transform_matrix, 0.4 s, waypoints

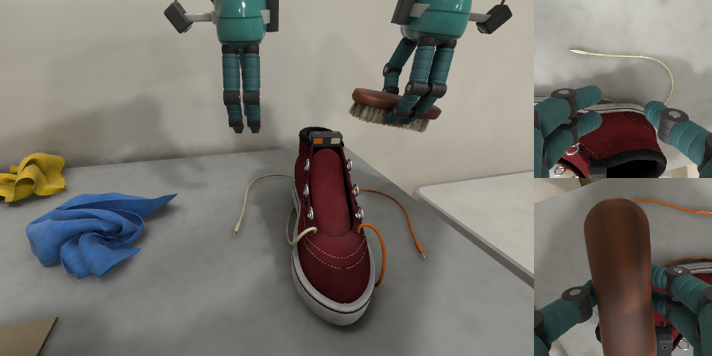R 504 -278 975, 13 6 -99, -97 22 -11, 27, tips 0 -22 145, 12 21 145, -12 23 147. L 532 -62 970, 12 -4 -99, 97 -22 13, 34, tips 0 26 145, 12 -25 146, -12 -25 146. Base. Head -12 30. Camera 197 -19 1060, 85 -18 -50, -21 -98 0
right matrix: -0.213 -0.969 0.126 0.504 -0.973 0.222 0.064 -0.278 -0.090 -0.109 -0.990 0.975; gripper: 0.027; thumb: 0.000 -0.022 0.145; index: 0.012 0.021 0.145; middle: -0.012 0.023 0.147
left matrix: 0.228 0.966 0.124 0.532 0.974 -0.225 -0.041 -0.062 -0.012 0.130 -0.991 0.970; gripper: 0.034; thumb: 0.000 0.026 0.145; index: 0.012 -0.025 0.146; middle: -0.012 -0.025 0.146
base: 0.000 0.000 0.000
head: -0.209 0.526

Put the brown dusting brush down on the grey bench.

right matrix: -0.221 -0.975 0.025 0.405 -0.975 0.221 0.010 -0.272 -0.015 -0.022 -1.000 0.953; gripper: 0.012; thumb: 0.000 0.010 0.129; index: 0.012 -0.006 0.133; middle: -0.012 0.001 0.139
left matrix: 0.227 0.965 0.131 0.535 0.974 -0.225 -0.031 -0.059 0.000 0.135 -0.991 0.968; middle: -0.012 -0.024 0.146
